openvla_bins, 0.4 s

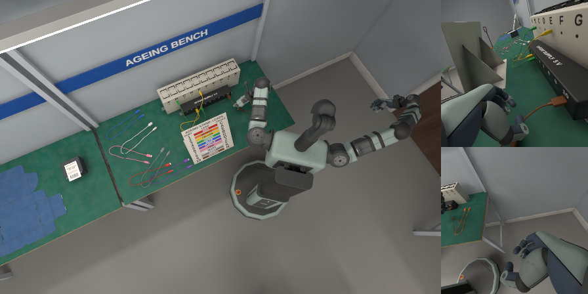R 895 -223 1534, -72 54 44, -1 -64 77, 10, tips 14 23 91, 14 55 91, 6 37 62, -8 34 56. L 114 -314 1827, -29 -2 96, 69 -70 19, 10, tips 14 -24 90, 14 -55 92, 5 -37 62, -9 -34 56. Base. Camera 2523, 2 -30 -95

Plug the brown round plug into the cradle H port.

128 128 128 128 128 128 32 128 128 128 128 128 128 128 128 128 128 128 128 167 155 139 127 96 56 31 128 128 128 128 128 128 128 128 128 128 128 128 128 128 128
